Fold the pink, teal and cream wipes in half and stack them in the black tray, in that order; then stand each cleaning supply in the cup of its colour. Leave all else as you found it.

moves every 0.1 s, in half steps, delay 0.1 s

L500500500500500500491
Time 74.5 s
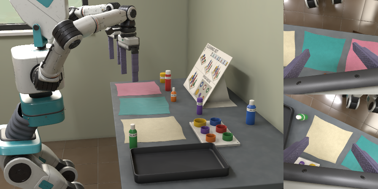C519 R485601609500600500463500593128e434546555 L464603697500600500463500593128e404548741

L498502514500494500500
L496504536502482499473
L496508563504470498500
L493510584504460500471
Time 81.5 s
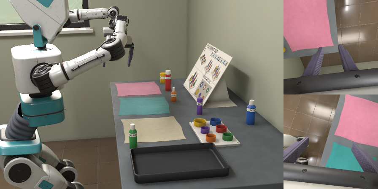C519 R464613718486593535597506524128e469572621 L458613775498599512401500488045e385554767

R506498520498516492500e485480519
R507498514499512494500e488486513
R505498509500506496500
L500500500
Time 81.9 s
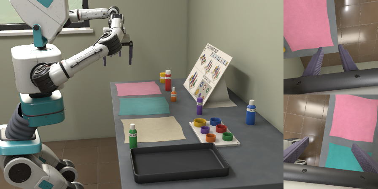C519 R465613722495594534599501513128e465567625 L458613775498599512401500488045e385554767

hold
R500500500500500500500
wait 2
B505500500
B518500500
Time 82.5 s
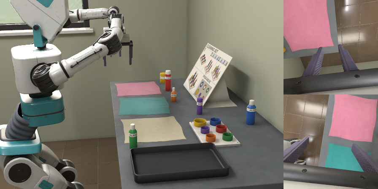C519 R465613722496594534599500513128e465567626 L458613775498599512401500488045e385554767

B534500500
B543500500
R503502501 B541500500
B530500500
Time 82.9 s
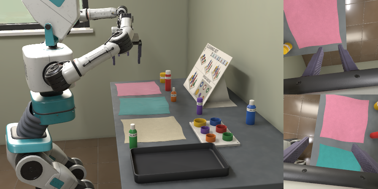C519 R479613728496594534599500513128e476567630 L473613781498599512401500488045e396554772

B514500500
hold
hold
hold
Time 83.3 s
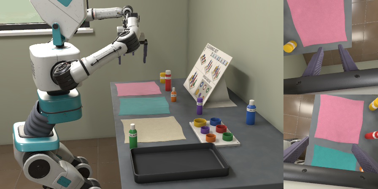C519 R484613730495594534599500513128e484567634 L478613783498599512401500488045e404554775

hold
hold
hold
R506506508500500500485 L506506508
R514514515500500500471 L514514515
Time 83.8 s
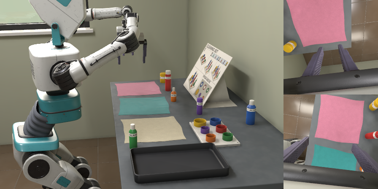C519 R484613729496594534599500513128e484567633 L477613782498599512401500488045e404554775

R518518518 L518518518
R518516518500500500460 L517518516e517524507
R515516517500500500464 L516516514e515524508
R515518517500500500472 L514516518
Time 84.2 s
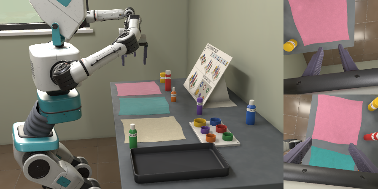C519 R488616733495594534599500513098e483569637 L481616786498599512401500488045e407557775

R517518516 L515516517
R514518515500500500489 L514518515
R514520515 L514522513
R512524514501500497490 L513524512
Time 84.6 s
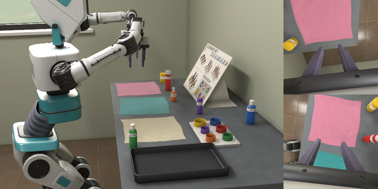C519 R491620737495594534599501513059e482572641 L484620789498599512401500488045e411561775

R511530512 L513530512
R511536512500500500496 L511538512
R510554511 L509554509502498499500
R505572506 L505572506e501536520
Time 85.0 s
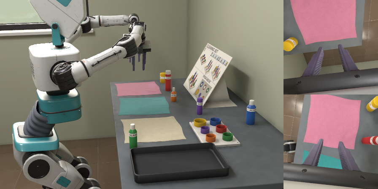C519 R494627740496594534599500513045e482575644 L487627792498599512401500488045e414564776

R504578503 L502580504500500500500
R503578501 L501582502
R500578500 L500580500
R499576498 L500578500
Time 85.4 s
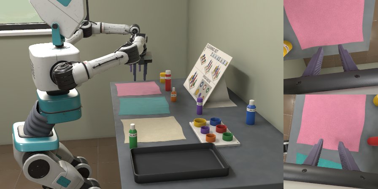C519 R495644741495594534599500513045e485584644 L488644793498599512401500487045e414572779

R499564498 L500566500
R502550499 L500550500
R500536500 L500534500
R498524501 L500524500
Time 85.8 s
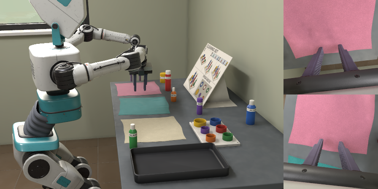C519 R495658740495594534599500513045e486591643 L488659793498599512401500487045e415578781

R498514501 L500514500
R500504500
hold
hold
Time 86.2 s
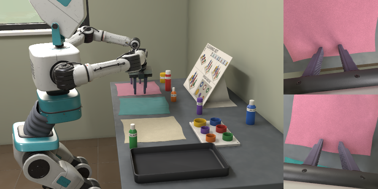C519 R494662740496594534599500513045e486593643 L488662793498599512401500487045e415580781

R500502500 L500502500
R500504500 L500504500
R500504500 L500504500
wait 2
R501504502500500500494 L500504500500500500495
R501504502500500500490 L499504498500500500490
R499504503 L501504497500500500490
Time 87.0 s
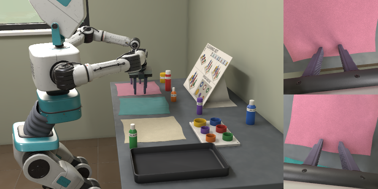C519 R494662740496594534599500513045e486593643 L488663793498599512401500487045e415580781

R500504504500500500490 L500504496500500500490
L501504497500500500494
R500504504500500500490 L503504496500500500490
R500504504500500500490 L502504495500500500490
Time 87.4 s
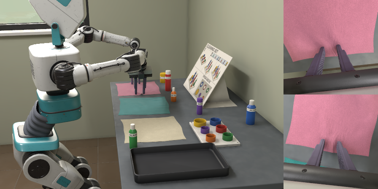C519 R494662741495594534599500513036e486593644 L488663793499599513401500487035e415580781

R500504504500500500490 L502504495498500501490
R500504504500500500490 L501504497498500501490
R500504504502500499490 L502504495500500500490
R500504504502500499491 L502504495499500498490
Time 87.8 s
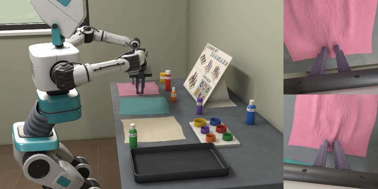C519 R494662741495594534599500513018e486593645 L488663792498599512401500487025e416580781

R500504504500500500492 L502504495
R500504504500500500495
R501504502500500500495
hold
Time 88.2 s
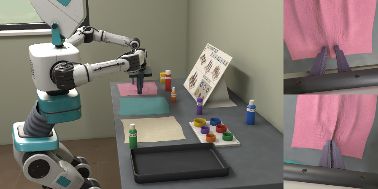C519 R494662742496594534599500513003e486593645 L488663792499599512401500487025e415580781

L501504497500500500492
L501504497500500500492
L500504500500500500495
hold
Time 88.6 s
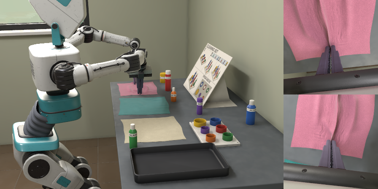C519 R494662742496594534599500513003e486593645 L488663791499599512401500487005e415580781

hold
R503482501 L500482500
R503456501 L500456500
R498432501 L501432497
R497420499 L499420498e499464489
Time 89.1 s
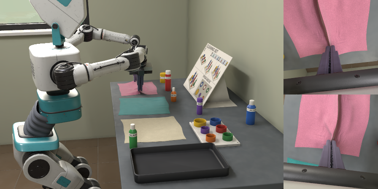C519 R495655742496594534599500513003e485591645 L488656791499599512401500487002e415578781

R497416499 L500416500e497462486
R496416497500502500500 L499416498500502500500e496466488
R487416493500506500500 L496414493499506498500e489468492
R478412487500510500500 L495412489500510496500e481466494
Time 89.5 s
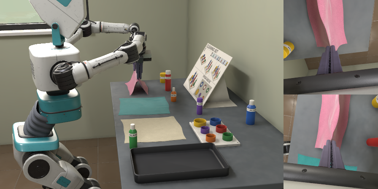C519 R494637741496594534599500512003e484582645 L488637791499599512401501488002e413570779

R468412481500514500500 L491412487499514494500e474466498
R461412477500516500500 L490410480498518492500e470466499
R458412474498518501500 L489410479497520490500e470468498
R456412475498518501500 L489412479497518490500
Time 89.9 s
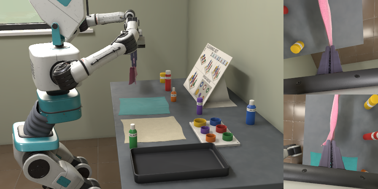C519 R486617737500594534600500500003e482570641 L486617787507599511400507500002e408562778

R460414478500518500500 L490414480498518492500
R462420479501516502500 L493418481496518493500
R471438483500512500500 L495436485497514495500
R481458489498508501500 L495458491500508496500
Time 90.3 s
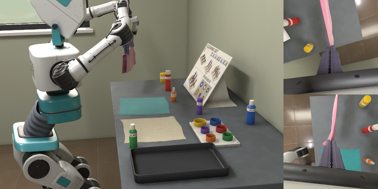C519 R477598732504594534599500487003e477558637 L484598783514599507402513513002e403556777

R490480494498504501500 L498480496
L502494499499502498500
hold
hold
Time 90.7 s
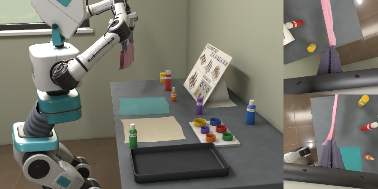C519 R475594731506594534599500485003e475555637 L483594782516598506402515516002e402555776

hold
R500500500
hold
hold
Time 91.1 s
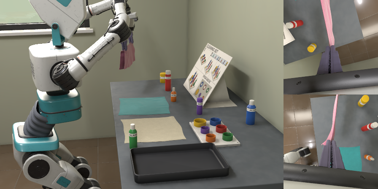C519 R475594731505594534599500485003e475555637 L483594782516598506402515516002e402555776

hold
hold
B500500498
B500500494
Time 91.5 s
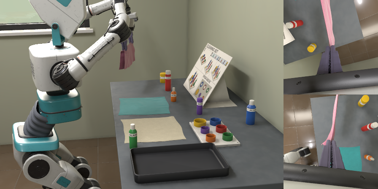C519 R475594731505594534599500485003e475555637 L483594782516598506402515516002e402555776

L500500500 B500500488
B500500482
L500500500 B500500475
L502500499 B500500469
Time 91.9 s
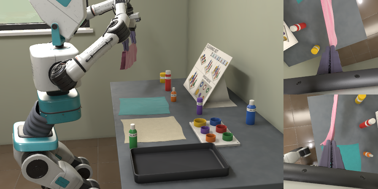C519 R478594727507594533598500480003e474555634 L489594777517598505403515520002e406555776

R501500497 B500500464
B500500459
B500500454
B500500449
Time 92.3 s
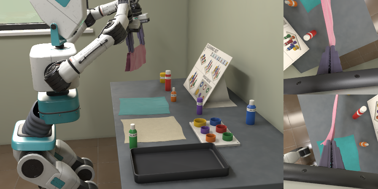C519 R486594715511594532595500469003e471555624 L502594764517598503406515532002e419555772

B500500444
L502500499 B500500439
R501500497 B500500435
B500500432
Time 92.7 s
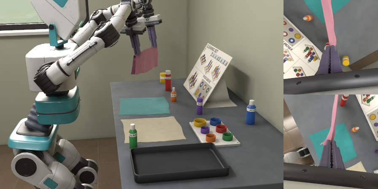C519 R495594696516594530588500452003e464555610 L519594741517598500414515548002e438555764

R499500498500502500500 B500500429
L500500500 B500500426
B500500423
B500500421
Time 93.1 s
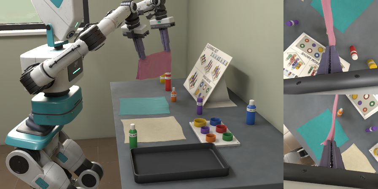C519 R500595670523594526574500433003e451555593 L534595708517598496426515566002e460555750

B500500419
B500500418
B500500418
B500500417
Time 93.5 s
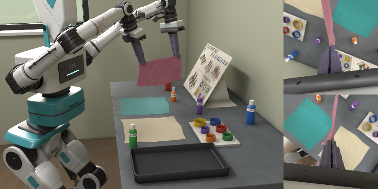C519 R499595640529594519555500417003e432555578 L542595669515599492446515582002e481555728

B500500417
B500500418
B500500419
B500500421
